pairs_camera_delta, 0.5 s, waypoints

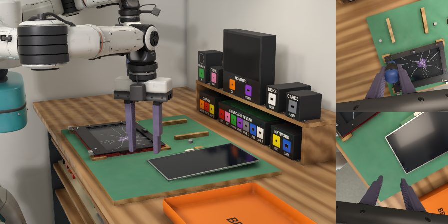R -55 83 1227, 2 97 26, 95 6 -30, 50. L -115 -122 1655, 2 97 25, 26 24 -94, 31. Base. Camera 489, -2 -97 -25

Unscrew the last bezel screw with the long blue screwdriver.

R: position x=+1 y=+0 z=+1 rotation rx=+0.0 ry=+0.2 rz=+0.0 | L: position x=+2 y=+3 z=+0 rotation rx=-1.0 ry=-63.9 rz=-16.7 grip=-31 | base forward=+0 left=+0 turn_left=+0.0
